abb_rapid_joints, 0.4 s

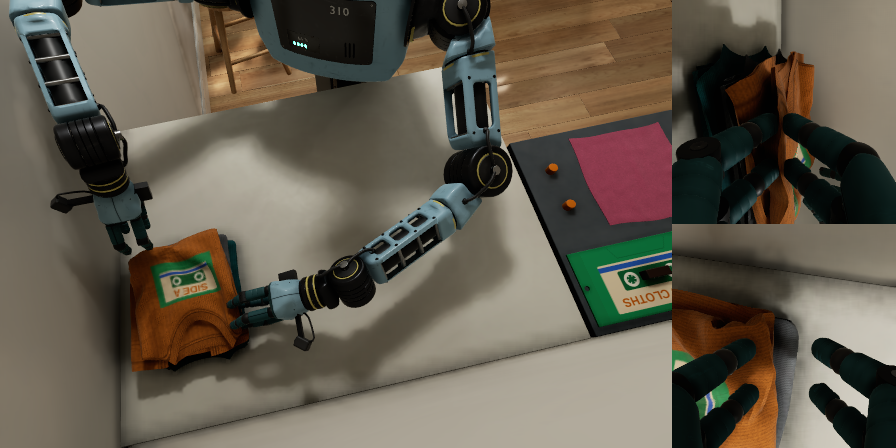R joints 121 48 -123 99 -88 65 10, 571 -248 101, 36 -4 -93, -74 -63 -26, 37, tips 19 -26 131, 19 26 131, -19 26 131, -19 -27 131. L joints 58 28 -63 73 -64 28 -58, 652 -12 76, 46 -85 -26, 13 -22 97, 0, tips 19 5 132, 19 -11 133, -19 -10 132, -19 6 133. Torso joints 559. Base. Camera 675 207 754, -33 -13 -93, -28 96 -4
T_ROB_R: MoveAbsJ [121.3,48.0,-123.2,98.7,-88.3,65.3,9.9], vmax, fine, tool0;
T_ROB_R: g_MoveTo 36.6;
T_ROB_R: Set_thumb [18.7,-26.3,130.7];
T_ROB_R: Set_index [18.6,26.4,131.0];
T_ROB_R: Set_middle [-18.6,26.3,131.2];
T_ROB_R: Set_ring [-18.6,-26.6,131.2];
T_ROB_L: MoveAbsJ [58.2,28.1,-63.5,72.9,-64.4,27.9,-57.8], vmax, fine, tool0;
T_ROB_L: g_MoveTo 0.0;
T_ROB_L: Set_thumb [18.8,5.3,132.2];
T_ROB_L: Set_index [18.6,-10.7,132.6];
T_ROB_L: Set_middle [-18.6,-10.2,132.3];
T_ROB_L: Set_ring [-18.6,6.3,132.8];
Set_torso [559.0];
Set_base [0.0,0.0,0.0];

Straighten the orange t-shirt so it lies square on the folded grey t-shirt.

T_ROB_R: MoveAbsJ [119.8,44.2,-121.9,93.6,-85.0,67.1,7.2], vmax, fine, tool0;
T_ROB_R: g_MoveTo 36.8;
T_ROB_R: Set_thumb [18.7,-26.4,130.7];
T_ROB_R: Set_index [18.6,26.4,130.9];
T_ROB_R: Set_middle [-18.6,26.5,131.1];
T_ROB_R: Set_ring [-18.6,-26.7,131.1];
T_ROB_L: Set_thumb [18.7,-27.3,108.4];
T_ROB_L: Set_index [18.6,34.7,94.8];
T_ROB_L: Set_middle [-18.6,33.1,95.8];
T_ROB_L: Set_ring [-18.6,-37.1,93.2];
